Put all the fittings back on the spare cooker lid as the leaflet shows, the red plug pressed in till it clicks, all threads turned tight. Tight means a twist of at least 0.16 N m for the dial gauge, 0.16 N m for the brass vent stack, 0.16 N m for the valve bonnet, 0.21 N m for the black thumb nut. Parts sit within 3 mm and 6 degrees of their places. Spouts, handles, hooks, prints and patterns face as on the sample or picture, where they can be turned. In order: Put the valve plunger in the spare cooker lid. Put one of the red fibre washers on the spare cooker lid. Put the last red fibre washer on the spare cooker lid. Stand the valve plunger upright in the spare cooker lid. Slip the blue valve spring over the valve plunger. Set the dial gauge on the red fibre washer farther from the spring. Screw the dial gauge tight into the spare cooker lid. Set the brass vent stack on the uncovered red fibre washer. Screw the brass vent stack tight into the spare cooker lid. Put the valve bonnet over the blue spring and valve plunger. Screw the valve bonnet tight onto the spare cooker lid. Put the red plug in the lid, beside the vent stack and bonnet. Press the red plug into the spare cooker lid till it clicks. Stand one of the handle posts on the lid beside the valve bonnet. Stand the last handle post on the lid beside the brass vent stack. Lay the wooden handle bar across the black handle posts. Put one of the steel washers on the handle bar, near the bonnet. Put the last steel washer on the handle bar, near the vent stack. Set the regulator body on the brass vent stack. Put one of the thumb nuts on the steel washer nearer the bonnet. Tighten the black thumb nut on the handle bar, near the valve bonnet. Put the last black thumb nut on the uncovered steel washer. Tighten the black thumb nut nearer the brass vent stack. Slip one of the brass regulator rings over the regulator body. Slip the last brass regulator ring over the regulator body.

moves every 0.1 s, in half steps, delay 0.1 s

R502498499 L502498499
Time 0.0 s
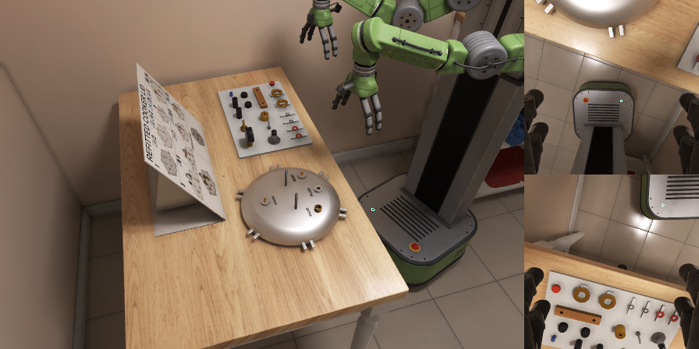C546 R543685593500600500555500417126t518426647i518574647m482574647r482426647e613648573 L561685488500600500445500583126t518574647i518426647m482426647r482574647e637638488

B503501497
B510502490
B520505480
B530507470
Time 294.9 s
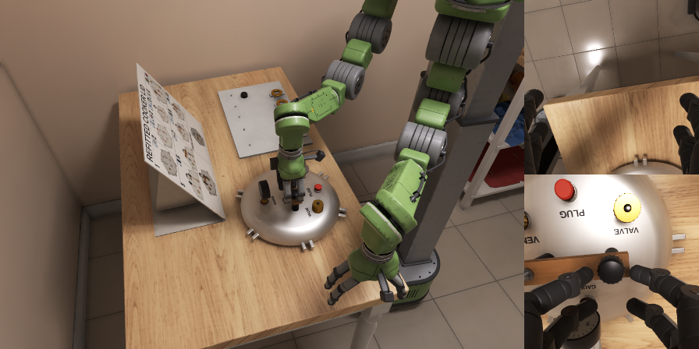C546 R511709434500600500539500408034t518475646i518525646m482523646r482476646e552660498 L547698354500600501400500492126t518574647i518426647m482426647r482574647e583655420

R512498490498394500500
R515498493498392500500
R518498497500392500500
R518498499500394502500
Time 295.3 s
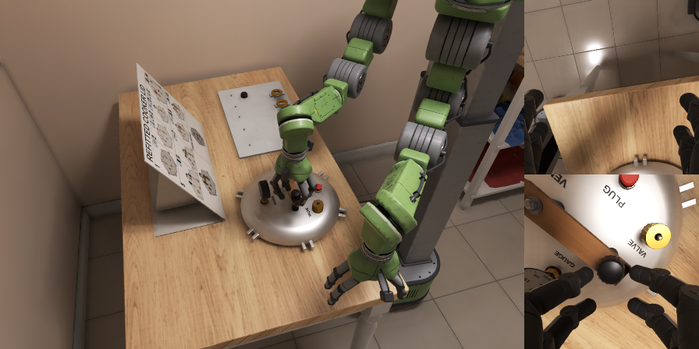C546 R513709432500600500594500465034t518475646i518525646m482524646r482476647e553658497 L547698354500600501400500492126t518574647i518426647m482426647r482574647e583655420

R518498501500394502500
R517500505500394500500
R516500509500394500500
R517502513500394500500
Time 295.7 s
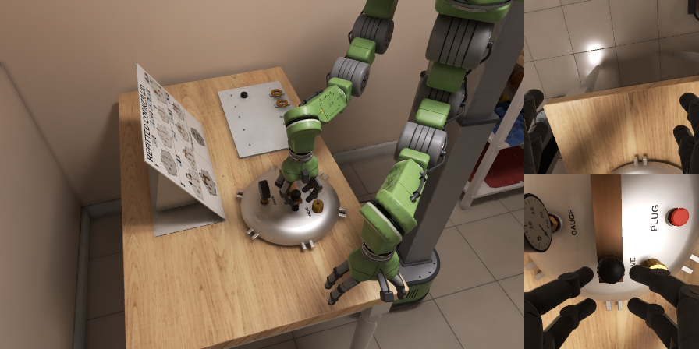C546 R516709432500600500594500534034t518475646i518525646m482524646r482476647e555657498 L547698354500600501400500492126t518574647i518426647m482426647r482574647e583655420

R513502514500394500500
R511506514500394500500
R508506513500418500500
R503502508500460500500
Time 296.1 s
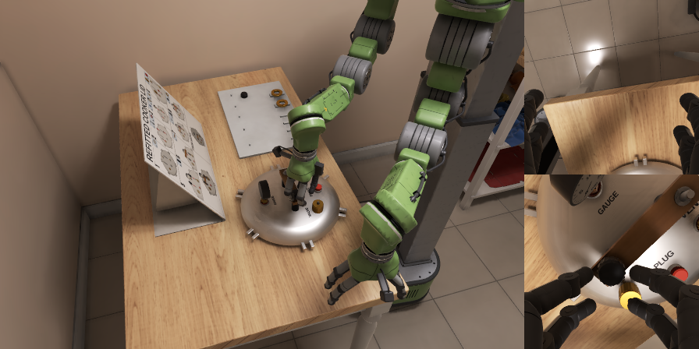C546 R519710434500600500541500591034t518475646i518525646m482524646r482476647e557658501 L547698354500600501400500492126t518574647i518426647m482426647r482574647e583655420

R501500504
hold
R502498502500500500500
hold
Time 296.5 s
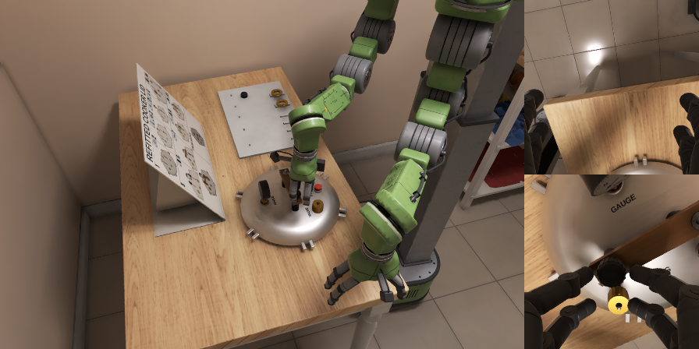C546 R520711435500600500524500597034t518475646i518525646m482524646r482476647e558658502 L547698354500600501400500492126t518574647i518426647m482426647r482574647e583655420

hold
R501498504t501505500i500495500m500495500r500506500
Rt501511500i500490500m500490500r500510500
Rt500504499i500495499m500495499r500506498
Rt500512495i500482494m500482493r500518493
